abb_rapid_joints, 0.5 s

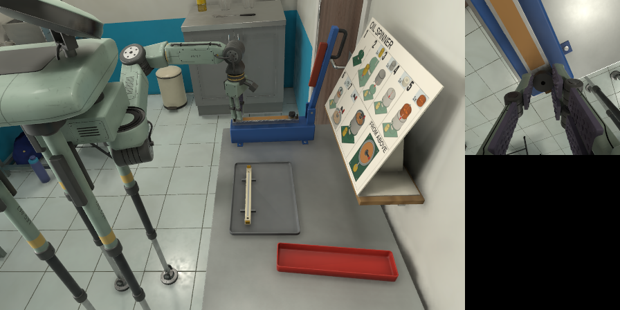R joints -99 112 80 110 -114 -91 -162, 568 281 122, 0 0 -100, -53 -85 0, 23. Torso joints 609. Base. Camera 554 -780 778, -2 77 -63, 100 -4 -8
MoveAbsJ [-98.7,111.9,80.3,110.2,-113.6,-91.1,-161.7], vmax, fine, tool0;
g_MoveTo 23.5;
Set_torso [608.6];
Set_base [0.0,0.0,0.0];

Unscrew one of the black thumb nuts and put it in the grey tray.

MoveAbsJ [-98.5,111.2,79.8,110.2,-113.1,-91.7,-158.8], vmax, fine, tool0;
g_MoveTo 19.9;
Set_base [0.0,-0.1,0.0];
